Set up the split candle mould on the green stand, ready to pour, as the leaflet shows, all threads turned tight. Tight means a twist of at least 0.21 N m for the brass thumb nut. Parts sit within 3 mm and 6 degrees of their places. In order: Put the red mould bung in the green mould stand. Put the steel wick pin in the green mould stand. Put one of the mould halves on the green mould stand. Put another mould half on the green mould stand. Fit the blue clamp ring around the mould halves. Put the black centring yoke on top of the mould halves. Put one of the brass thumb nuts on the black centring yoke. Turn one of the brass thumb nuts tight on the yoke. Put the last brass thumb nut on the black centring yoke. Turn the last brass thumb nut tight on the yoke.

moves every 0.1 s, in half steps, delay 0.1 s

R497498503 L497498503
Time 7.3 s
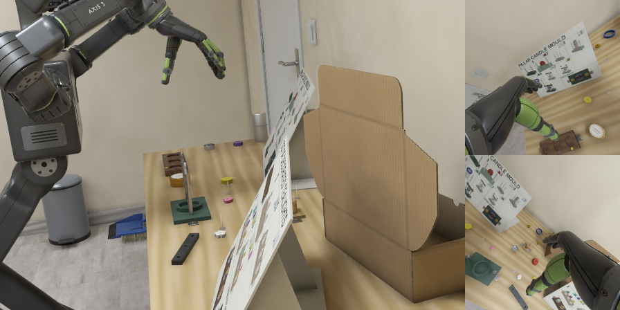C515 R473546588500600500598499521096t515488623i521606624m504606625r487607622l472604602e395525536 L466552691499600501402499479096t515512623i521394624m504394625r487393622l472396602e419517758

R498498499
R502502491501502498500
R507508480504502498500 L497498500
R514516469507504498500
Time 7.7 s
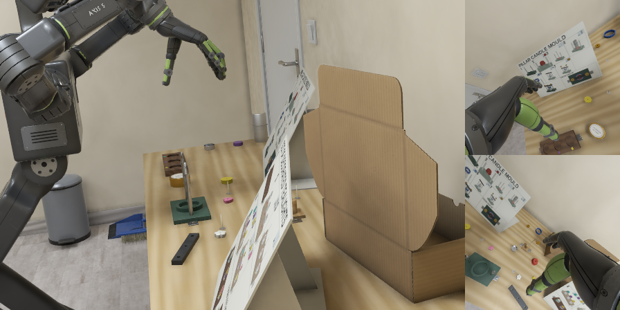C515 R474547587501600501598499520096t515488623i521606624m504606625r487607622l472604602e395526536 L465552691499600501402499479096t515512623i521394624m504394625r487393622l472396602e419517758

R522526463507504498500e510558485
R529538464508502499500e519570487
R536548471508500499500e534580492
R544556486507498501500e547582498
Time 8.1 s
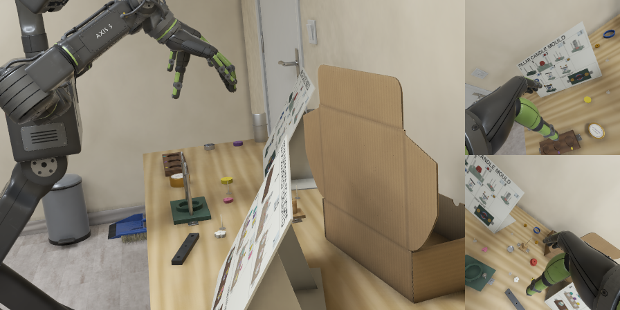C515 R480554579502600508598497517096t515488623i521606624m504606625r487607622l472604602e398540533 L465552691499600501402499479096t515512623i521394624m504394625r487393622l472396602e419517758

R550556507504494501500e561580509
R554558526500488503500e571576520
R557548545496486502500e577560531
R553538558493484499500e580544539
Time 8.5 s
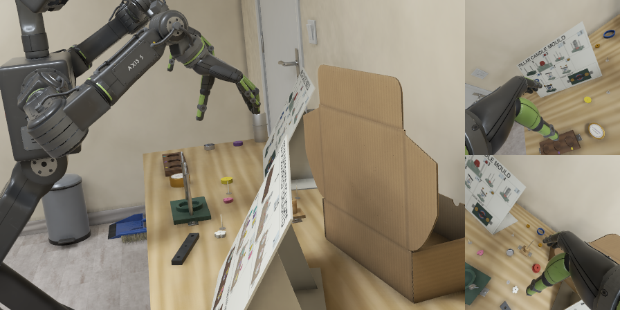C515 R492567581499599511597498524096t515488623i521606624m504606625r487607622l472604602e411557535 L466553691499600501402499479096t515512623i521394624m504394625r487393622l472396602e419517758

R547526565491482498500e573530541
R539516564489482498500e563518540
R530508556490486496500e553506536
R520504541493490496500e536504526
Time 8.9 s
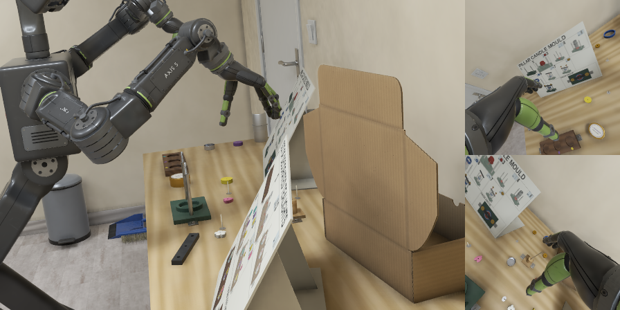C515 R502573594499600504593500536096t515488623i521606624m504606625r487607622l472604602e428565544 L466552691499600501402499479096t515512623i521394624m504394625r487393622l472396602e419517758

R510500525494494498500e522504517
hold
R499496504
hold
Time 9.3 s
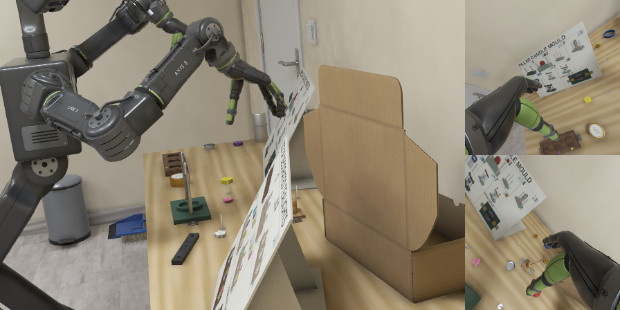C515 R505574598500600500592500540096t515488623i521606624m504606625r487607622l472604602e433565548 L465552691499600501402499479096t515512623i521394624m504394625r487393622l472396602e419517758

R497498503
hold
hold
R496496502
R493494502
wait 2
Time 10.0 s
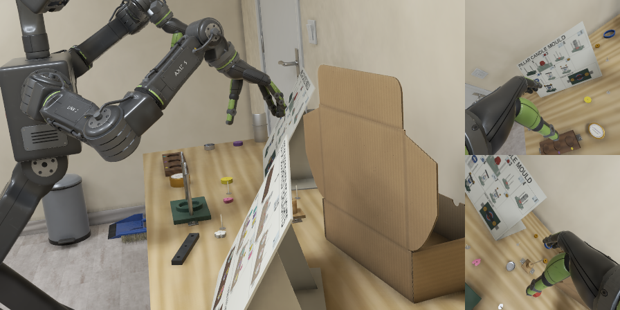C515 R504574599500600500592500540096t515488623i521606624m504606625r487607622l472604602e433565548 L466552691499600501402499479096t515512623i521394624m504394625r487393622l472396602e419517758

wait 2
Li499500500m500510500r500504501
Li497500500m500534493r500524499l501512505
Li495500500m501555471r501557481l504543504
Li495500500m502548457r502559455l507562480
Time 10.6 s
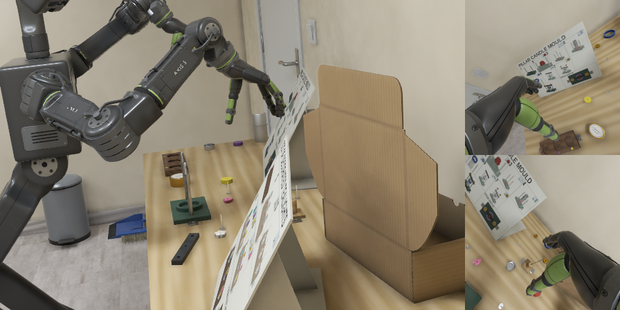C515 R504573599500600500592500540096t515488623i521606624m504606625r487607622l472604602e433565548 L466552691499600501402499479096t515512623i520394624m504408624r488402623l472398604e419517758

Lm502526462r503537450l505549456
Lr501511468l503521457
Lm500502493r501501489l500501476
Lm500500495r500500497l500499493
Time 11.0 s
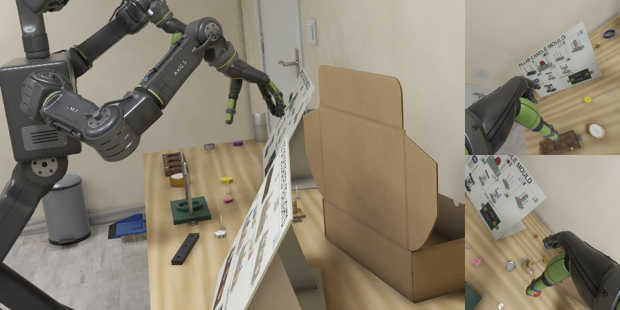C515 R504573599500600500592500540096t515488623i521606624m504606625r487607622l472604602e433565548 L465552691499600501402499479072t515512623i515395624m506456579r490460572l478462568e419517758

Lr500500498l500499497
Lr500499496
Lr500499497
hold
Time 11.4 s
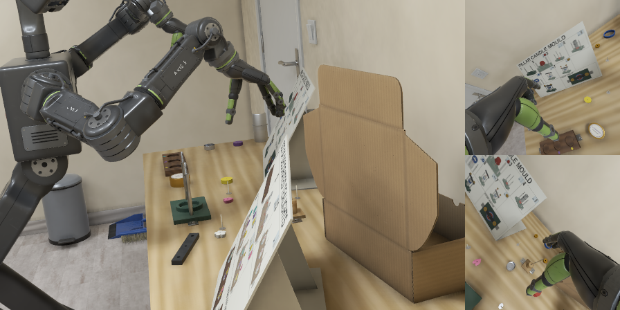C515 R504573599500600500592500540096t515488623i521606624m504606625r487607622l472604602e433565548 L466552691499600501402499479072t515512623i515395624m506456575r490460568l478461560e419517758

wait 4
Ri499500500m500490500r500497501
Ri497500500m500466493r500476499l501488505
Ri495500500m501445471r501442481l505457504
Ri495500500m502452457r502441455l507438480
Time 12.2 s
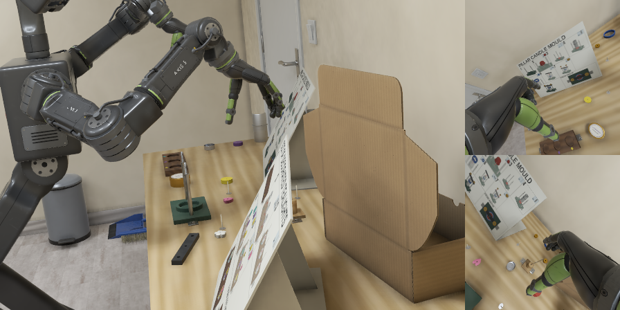C515 R504573599500600500592500540090t515488623i519606624m504581622r487590622l473596606e433565548 L466552691499600501402499479072t515512623i515395624m506456575r490460566l478461559e419517758

Rm502474462r503463450l505451456
Rm501493480l503479459
Rm500498493r501499489l501498479
Rm500500495l500501492
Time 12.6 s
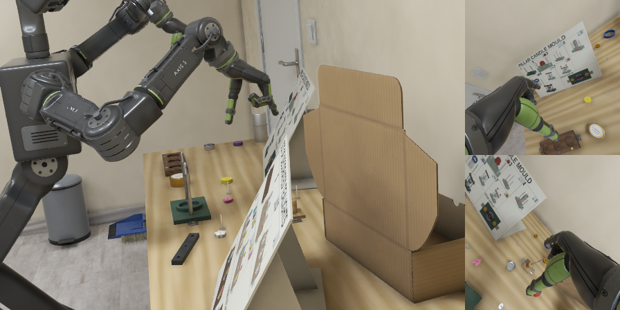C515 R504573599500600500592500540072t515488623i515605624m506544579r490539571l479538566e433565548 L466552691499600501402499479072t515512623i515395624m506456575r490460566l478461559e419517758

Rm500500496r500500498
Rr500501496l500501497
hold
hold
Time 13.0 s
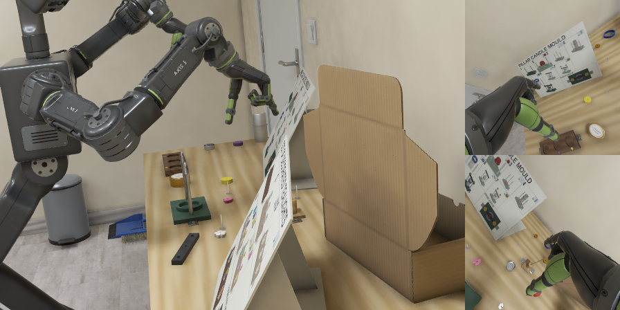C515 R504573599500600500592500540072t515488623i515605624m506544574r490540567l479539560e433565548 L466552691499600501402499479072t515512623i515395624m506456575r490460566l478461559e419517758

hold
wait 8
R502500480498500499500t500506502i500488502 L520506507500504500500t500494502i500512502
R506508457494500498500t500512502i500483502 L548516513500510500500t500488502i500517502
R505532440493500496500t500511501i500485501 L574526519500514500500t500489501i500515501
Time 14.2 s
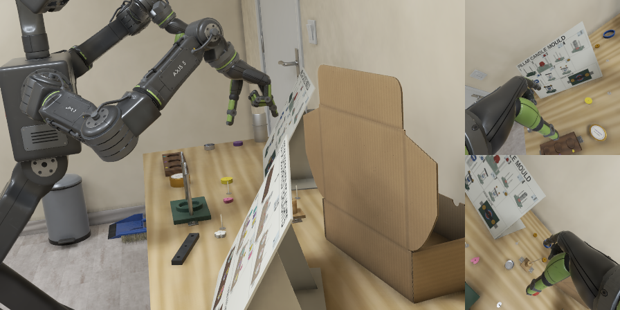C515 R505574595501600499592500540065t515491624i515598625m506544574r490540566l479539560e432565548 L469554691499600501402499482065t515509624i515402625m506456575r490460566l478461559e419518758

R500558431493500496500t500511500i500491500 L591532524498516499500t500489500i500511500
R501576429491500498500t500509499i500496500 L601534525498518499500t500491499i500511500e521538497
R506584433490500496500t500502500i500495500 L604536525500518497500t500490500i500511500e523534489
R512586438491500495500t500516500i501481498m500500498r500500498l500500498 L595532525500516497500t500489500i500511500
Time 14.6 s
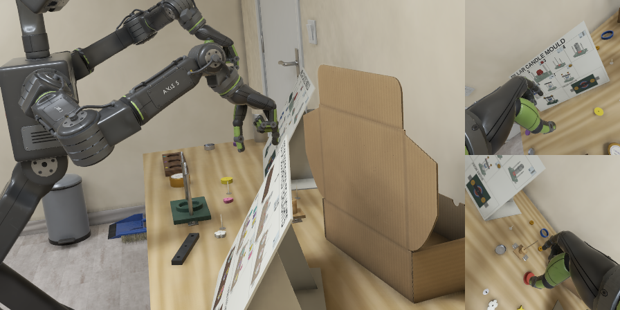C515 R506588580503600493592500540044t515505624i515586626m506544574r490540566l479539560e422565541 L490561696498600500400498494042t515495624i515419626m506456575r490460566l478461559e423526759

R518586444491500495500t500506500i500495500m500499500r499500500l500500499 L582528522500514497500t500489500i500512500
R521576452491500495500t500501500i500506500m500500501l500499500 L561520516500512497500t500490500i500506500
R522564460493500496500m500500501r500500501l500500501 L539512510500508497500t500491500i500506500
R517548472494500498500 L519504506500504497500t500490500
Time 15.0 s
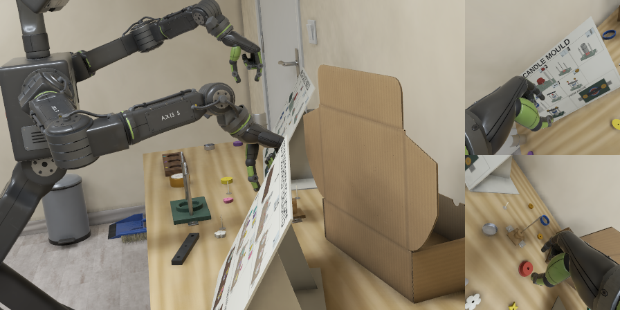C515 R511606568506599487592500540037t515511625i515582626m506543574r490540566l478539559e416565538 L506567700499600501400499504024t515482625i515430626m506456574r490460566l478461559e428533755

R512532484494500498500 Lt500497499i500507498
R505514491 Lt501484496i502519494m500500497r500500498l501500498
Lt500495499i500505499m500500499r500500499l501500500
Lt501485497i502511497m500500498r500500498l501500499
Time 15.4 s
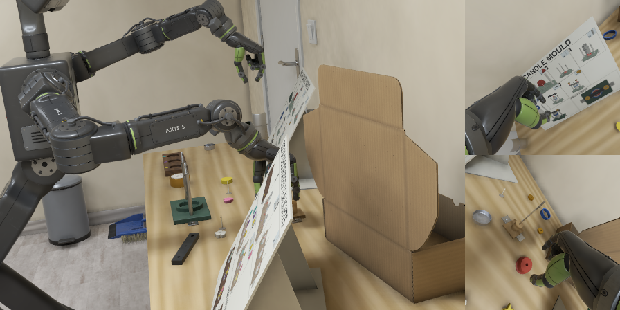C515 R514613564507598484592500540041t515508625i515585625m506544574r490540566l478539560e417568539 L508568700500600501400500505005t516470623i516444622m506456573r490460565l479460558e429534754

Lt499505502i498489503m500500502r500500501l500500501
hold
hold
hold
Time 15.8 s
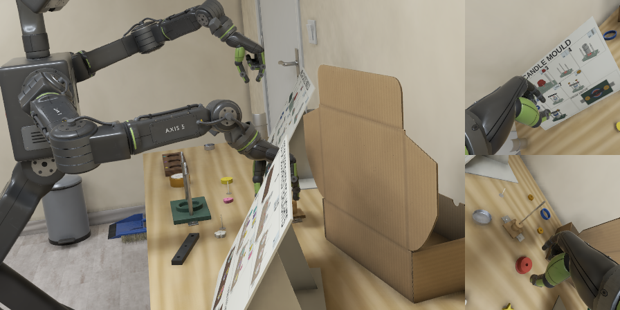C515 R514613564507598483592500540041t515508625i515585625m506544574r490540566l478539560e417568539 L508568700500600501400500505010t515471624i515436625m506456574r490460566l479461559e429534754

Li500499500
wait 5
L495496503
hold
hold
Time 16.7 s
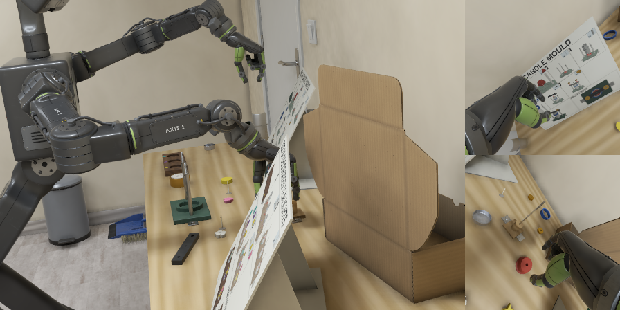C515 R514613564507598484592500540041t515508625i515585625m506544574r490540566l478539560e417568539 L508567700500600501400500505013t515473624i515434625m506456575r490460566l479461559e429534755

hold
R494516500
R491538498
R494552498
R496554499
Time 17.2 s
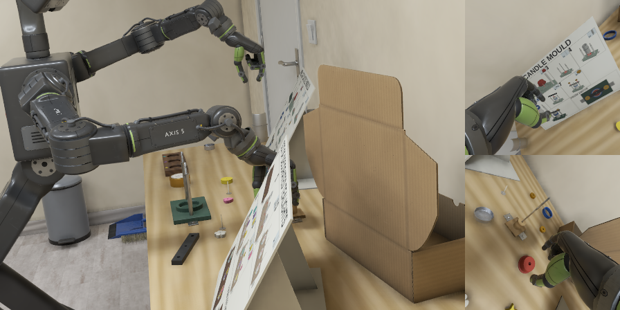C515 R513617564507598484592500540041t515508625i515585625m506544574r490540566l478539560e416569539 L508567701500600501400500505013t515473624i515434625m506456575r490460566l479461559e429534755

R496544502
R499530502
R499514502
R496502502
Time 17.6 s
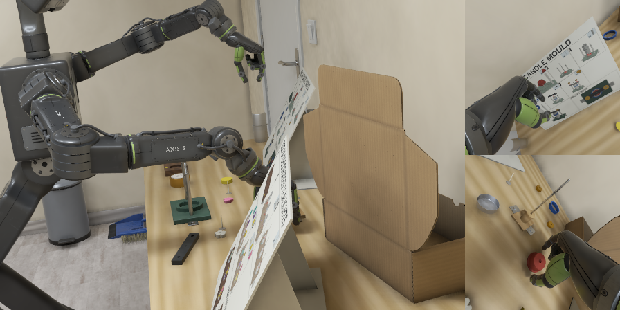C515 R513627563507598484592500540041t515508625i515585625m506544574r490540566l478539560e416572539 L508567700500600501400500505013t515473624i515434625m506456575r490460566l479461559e429534755

hold
Rt500503500i500495500
hold
Ri500495500
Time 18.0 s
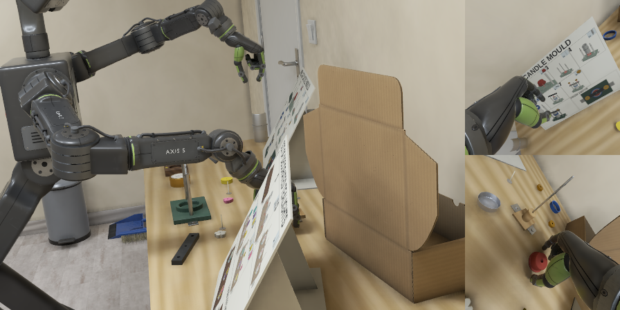C515 R513628563507598484592500540040t515509625i515584625m506544574r490540566l478539560e416572539 L508567701500600501400500505013t515473624i515434625m506456575r490460566l479461559e429534755

Rt500503500i500495500
Ri500495500
Rt500503500i500495500
Rt500503500i500495500
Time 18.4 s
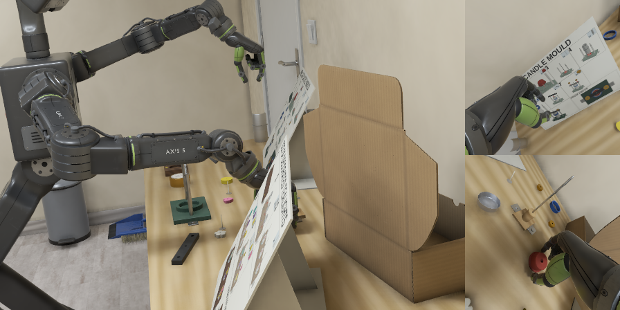C515 R513628563507598484592500540033t515512625i515577625m506544574r490540566l478539560e416572539 L508567701500600501400500505013t515473624i515434625m506456575r490460566l479461559e429534755

Rt500504500i500495500
Rt500504500i500495500
Rt500505500i500495500
Rt500505500i500495500
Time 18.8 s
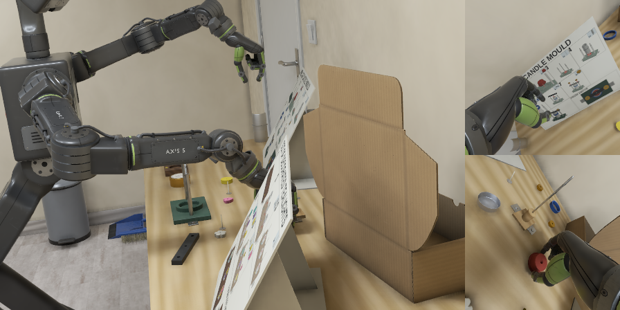C515 R513628563507598484592500540026t515516625i515572625m506543574r490540566l478539560e416572539 L508567701500600501400500505013t515473624i515434625m506456575r490460566l479461559e429534755

Rt500502500i500499500
Rt500507499i500494499m500500499r500500499l501500499
Rt500512498i501488497m500500497r500500497l501500497
Rt501515497i502485496
Rm500500497r500500497l501500497
Rt501516497i502484496m500500497r500500497l500500498
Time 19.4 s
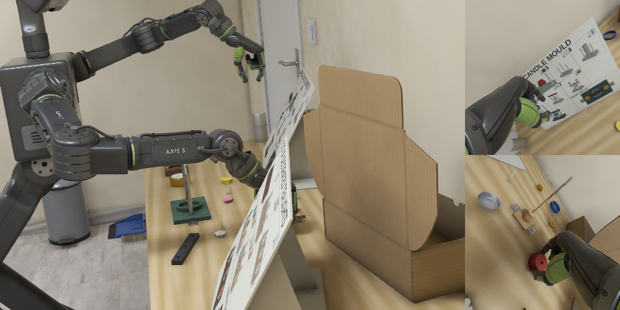C515 R513628563507598484592500540022t515519625i515569625m506544572r490540564l479539557e416572539 L508567701500600501400500505013t515473624i515434625m506456575r490460566l479461559e429534755

Rm500500497r500500497l500500498
Rm500500497r500500497l500500498
R499494502
R499478502m500500497r500501497l500501498
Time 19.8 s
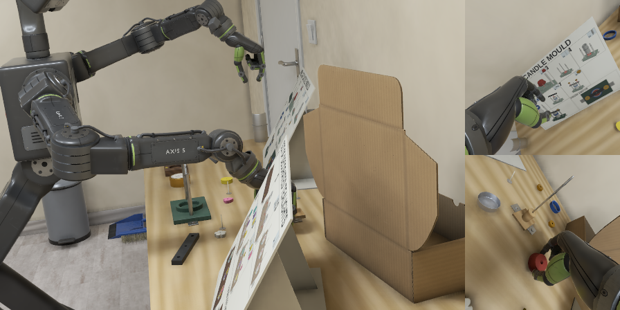C515 R513628563507598484592500540022t515519625i516569625m506544568r490540560l479540554e416572539 L508567700500600501400500505013t515473624i515434625m506456575r490460566l479461559e429534755

R497460503
R491458513m500500497l500501498
R482466527m500501498r499501499
R471468551
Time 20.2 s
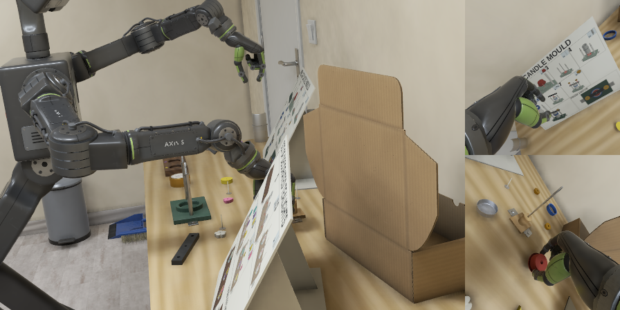C515 R512622564507598484592500540022t515519625i515569625m506544565r491541557l479541552e416570539 L508567700500600501400500505013t515473624i515434625m506456575r490460566l479461559e429534755

R464466575
R462464592m500501499r500501499l500501499
R464462601
R470460607e535522520
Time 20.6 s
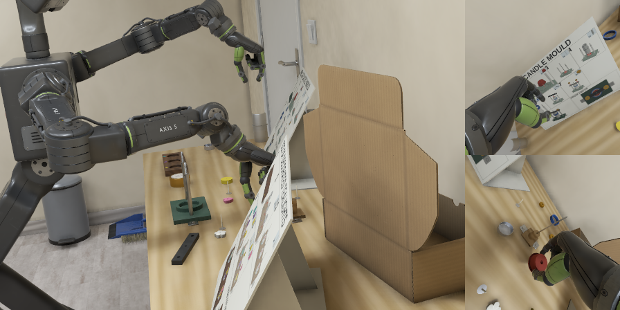C515 R505615579507598484592500540023t515519625i515569625m506545563r490542557l478541551e415568538 L508567701500600501400500505013t515473624i515434625m506456575r490460566l479461559e429534755

R477460608
R484460609
R488462607
R495464597
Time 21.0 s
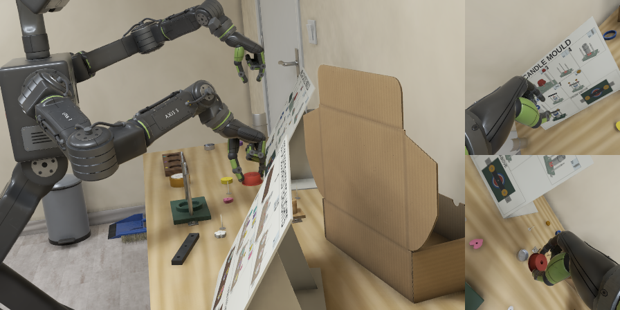C515 R500607603507598484592500540023t515519625i515569625m506545563r490542556l478542551e425575545 L508567701500600501400500505013t515473624i515434625m506456575r490460566l479461559e429534755

R498468581
R498474562
R499482544
R499490523
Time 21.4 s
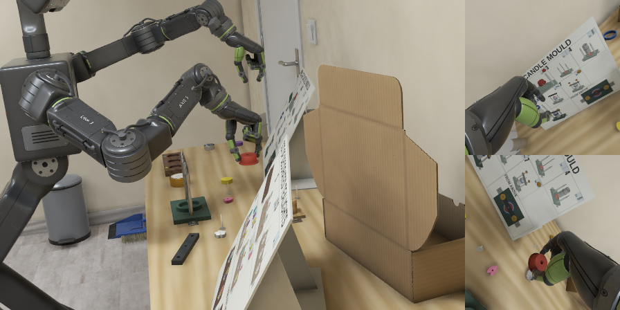C515 R500601621507598484592500540023t515519625i515569625m506545563r490542556l478542551e438579557 L508567701500600501400500505013t515473624i515434625m506456575r490460566l479461559e429534754

hold
R497498500
hold
B500500499
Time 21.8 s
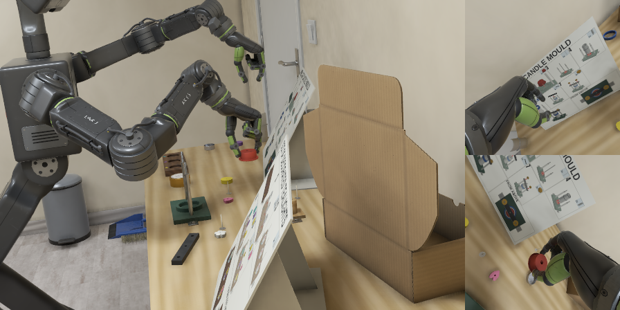C515 R500600624507598484592500540023t515519625i515569625m506545563r490542556l478542551e440580559 L508567700500600501400500505013t515473624i515434625m506456575r490460566l479461559e429534754

B500499493
B500498481
B499496467
B499495455
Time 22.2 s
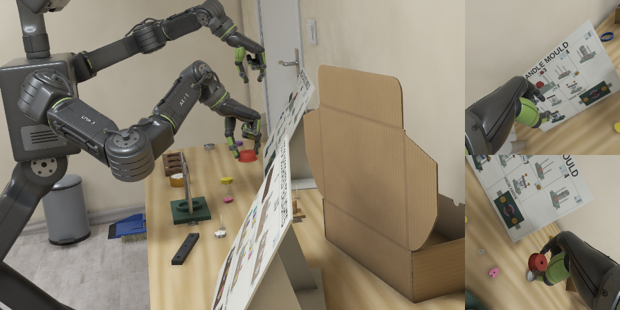C515 R499600620506598484593500538023t515519625i515569625m506545563r490542556l478542551e437580557 L509567697500600500400500508013t515473624i515434625m506456575r490460566l479461559e431534752

B499493445
B498492436
B498492430
B498492428
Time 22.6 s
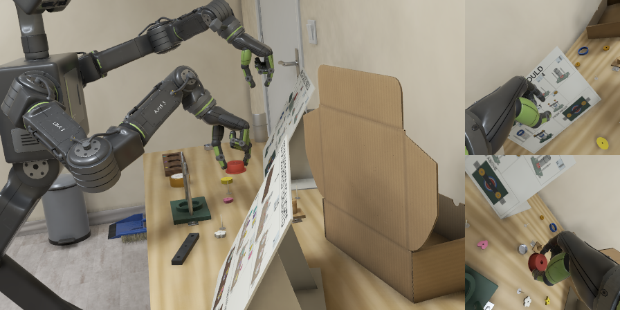C515 R490600595504598483598500522023t515519625i515569625m506545563r490542556l478542551e419580543 L513567669500600501403500524013t515473624i515434625m506456575r490460566l479461559e445534737

B498492427
B498492429
B499492435
B499493442
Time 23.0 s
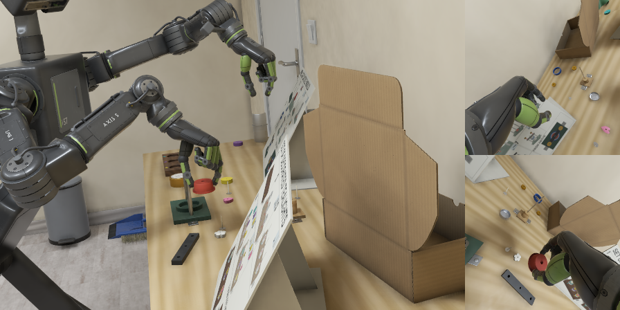C515 R472600565500599483600500500023t515519625i515569625m506545563r490542556l478542551e391580530 L510567632500600501411500545013t515473624i515434625m506456575r490460566l479461559e459534713

B499495452
B499496464
B499497477
B500499490
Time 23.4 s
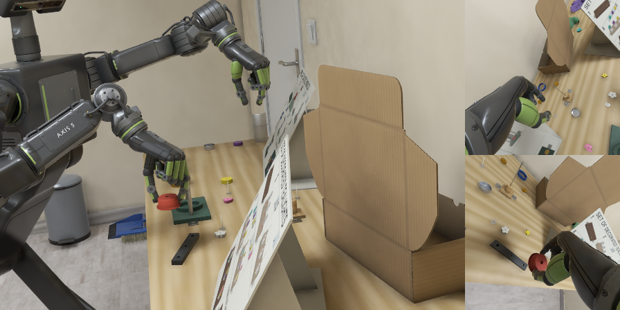C515 R456600547497599483599500485023t515519625i515569625m506545563r490542556l478542551e371580525 L504567608500600501418500558013t515473624i515434625m506456575r490460566l479461559e466534696

hold
hold
hold
hold
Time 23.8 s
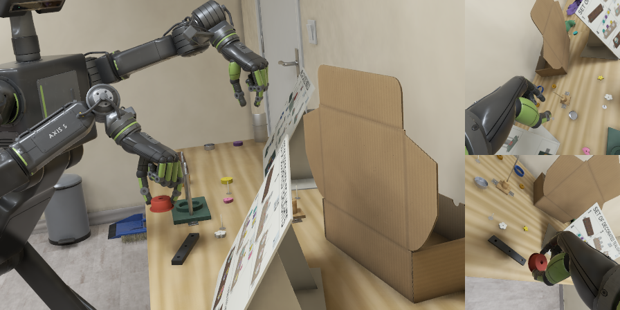C515 R454600545497598483599500483023t515519625i515569625m506545563r490542556l478542551e369580525 L503567605500600501420500559013t515473624i515434625m506456575r490460566l479461559e467534694

hold
hold
hold
hold
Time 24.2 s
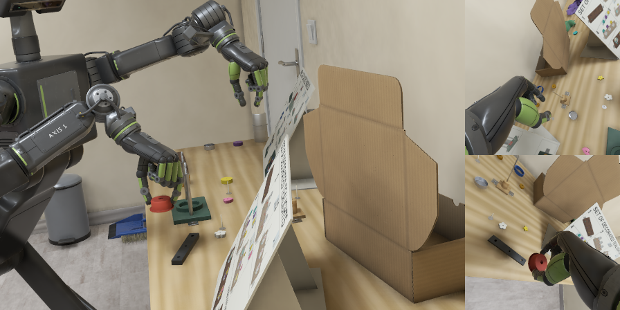C515 R454600545497598483599500483023t515519625i515569625m506545563r490542556l478542551e369580525 L503567605500600501420500559013t515473624i515434625m506456575r490460566l479461559e467534694

R497494527500498500500
R496488555500494500500
R492484581498490499500
R487482600500488500500
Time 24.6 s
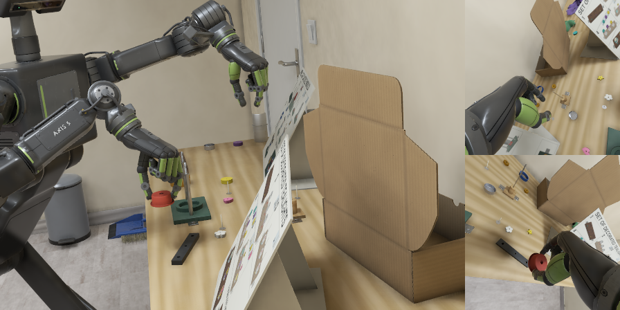C515 R454599553498599483599500486023t515519625i515569625m506545563r490542556l478542551e371580526 L503567605500600501420500559013t515473624i515434625m506456575r490460566l479461559e467534694

R479482612500488500500
R476484615499488502500
R473488615499488502500t502516497r500501500e567486527
R475490616500488500500e568454520
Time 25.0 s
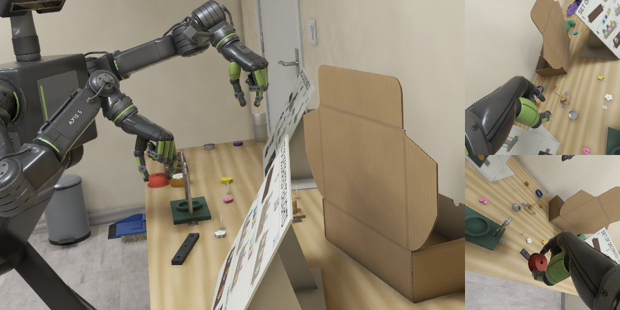C515 R449596577499598482600500496023t515519625i515569625m506545563r490542556l478542551e383583531 L503567605500600501420500559013t515473624i515434625m506456575r490460566l479461559e467534694

R480498616500488500500e572440524
R489506613500488500500e576438535
R505518603500488500500e571456544
R524528588502488501500e559490552
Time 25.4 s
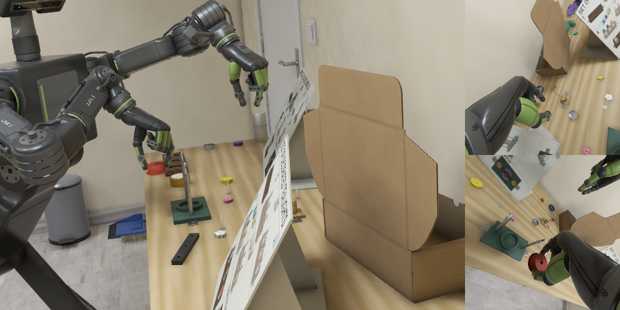C515 R446597602501598482600500505023t516519625i515569625m506545563r490543556l478542551e399571537 L503567605500600501419500559013t515473624i515434625m506456575r490460566l479461559e467534694

R541534565502488501500
R552536543501490498500
R548530524501492498500
R536520510501494498500
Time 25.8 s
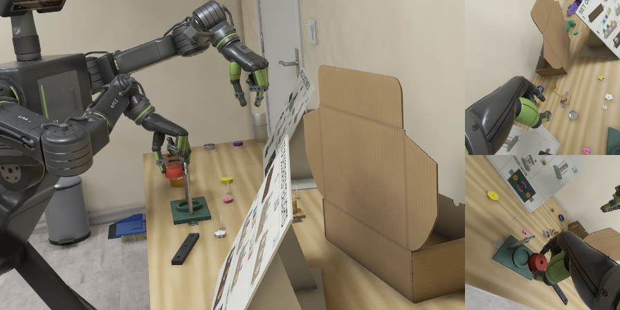C515 R456605615502598482599500513023t516519625i515569625m506545563r490543556l478542551e410571548 L503567605500600501420500559013t515473624i515434625m506456575r490460566l479461559e467534694

R517508502
hold
hold
R500498500
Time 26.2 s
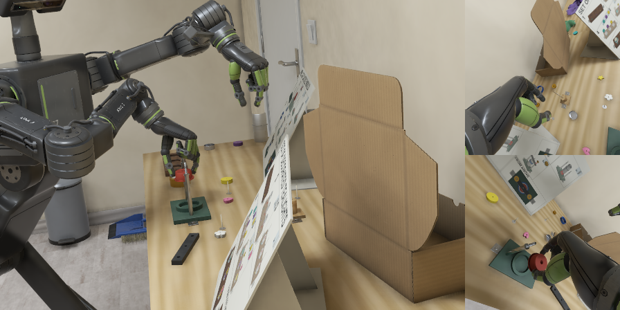C515 R459607616503598483599500515023t516519625i515569625m506545563r490543556l478542551e410573549 L503567605500600501420500559013t515473624i515434625m506456575r490460566l479461559e467534694

R500498500
hold
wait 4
R497498497
hold
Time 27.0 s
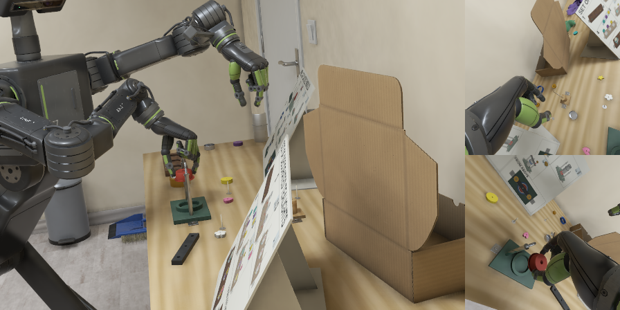C515 R460607616503598483599500515023t516519625i515569625m506545563r490543556l478542551e410573549 L503567605500600501419500559013t515473624i515434625m506456575r490460566l479461559e467534694

hold
hold
R503518503
R505538504
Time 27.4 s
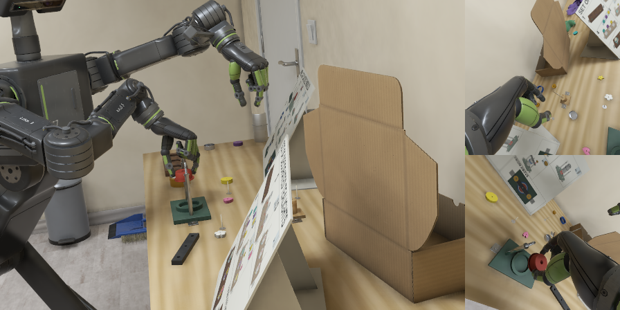C515 R460607615503598483599499514023t516519625i515569625m506545563r490543556l478542551e410573549 L503567605500600501420500559013t515473624i515434625m506456575r490460566l479461559e467534694

R503550503
R500554500
R497546500
R497534500
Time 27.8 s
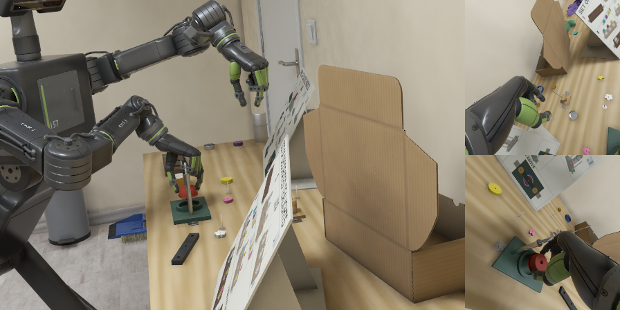C515 R460619616503598483599500515023t516519625i515569625m506545563r490543556l478542551e408579549 L503567605500600501420500559013t515473624i515434625m506456575r490460566l479461559e467534694

R499516502
hold
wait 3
Rt500516497
hold
